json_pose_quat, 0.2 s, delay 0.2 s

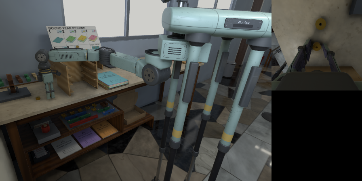R 868 -113 21, 0 0 -100, 71 -71 0, 37. Base. Camera 300 802 521, 3 -91 -42, -100 -6 6
{"arm": {"position": [0.868, -0.113, 0.021], "rotation": [0.001, 0.923, 0.384, 0.001], "gripper": 0.037}, "base": [0.000, 0.000, 0.000]}

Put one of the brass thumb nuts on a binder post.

{"arm": {"gripper": 0.012}}
